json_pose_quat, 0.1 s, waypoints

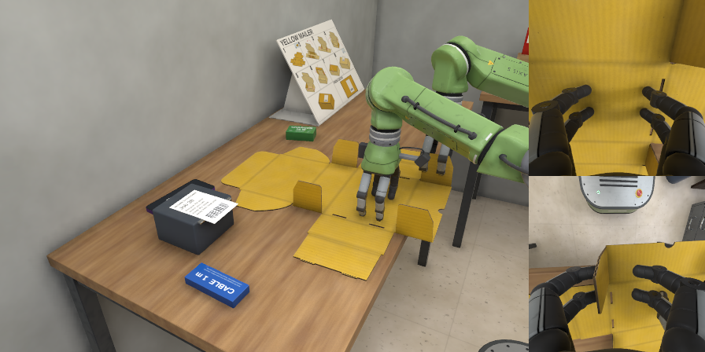R 416 -107 42, 0 15 -99, 0 99 15, 40, tips 18 -28 131, 18 28 131, -18 28 131, -18 -28 130. L 504 42 16, 1 0 -100, 1 100 0, 71, tips 18 43 146, 18 -44 145, -18 -43 145, -18 44 145. Base. Camera 322 805 512, 46 -75 -48, -87 -50 -5
{"right": {"position": [0.416, -0.107, 0.042], "rotation": [0.000, 0.002, 0.997, 0.076], "gripper": 0.040, "thumb": [0.018, -0.028, 0.131], "index": [0.018, 0.028, 0.131], "middle": [-0.018, 0.028, 0.131], "ring": [-0.018, -0.028, 0.130]}, "left": {"position": [0.504, 0.042, 0.016], "rotation": [0.004, 0.004, 1.000, -0.002], "gripper": 0.071, "thumb": [0.018, 0.043, 0.146], "index": [0.018, -0.044, 0.145], "middle": [-0.018, -0.043, 0.145], "ring": [-0.018, 0.044, 0.145]}, "base": [0.000, 0.000, 0.000]}

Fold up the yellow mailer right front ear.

{"right": {"position": [0.418, -0.067, 0.035], "rotation": [0.000, 0.001, 0.998, 0.065], "thumb": [0.018, -0.027, 0.131], "ring": [-0.018, -0.027, 0.130]}, "left": {"position": [0.501, 0.045, 0.001], "rotation": [-0.002, 0.005, 1.000, 0.000], "gripper": 0.074, "thumb": [0.018, 0.043, 0.145], "index": [0.018, -0.046, 0.146], "ring": [-0.018, 0.045, 0.147]}, "base": [0.000, 0.000, 0.001]}
